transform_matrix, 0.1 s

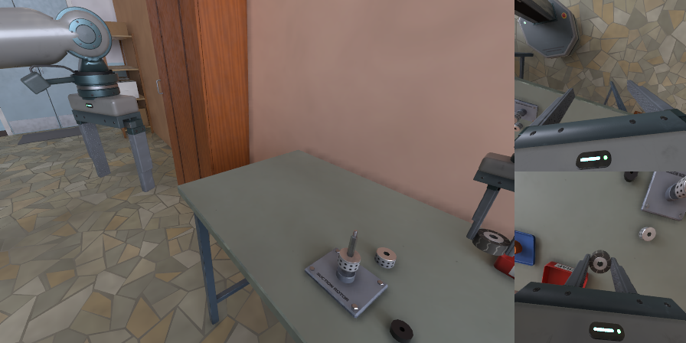R 670 -218 991, 0 0 -100, 39 92 0, 48. L 406 488 1094, 0 0 -100, 0 100 0, 128. Camera 137 42 1330, 80 40 -45, 44 -90 0
right matrix: -0.919 0.393 -0.004 0.670 0.393 0.919 0.004 -0.218 0.005 0.002 -1.000 0.991; gripper: 0.048
left matrix: -1.000 0.000 -0.002 0.406 0.000 1.000 -0.002 0.488 0.002 -0.002 -1.000 1.094; gripper: 0.128

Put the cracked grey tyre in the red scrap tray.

right matrix: -0.919 0.394 0.002 0.702 0.394 0.919 -0.002 -0.293 -0.002 -0.001 -1.000 0.966; gripper: 0.038
left matrix: -1.000 -0.001 -0.002 0.405 -0.001 1.000 -0.002 0.488 0.002 -0.002 -1.000 1.094
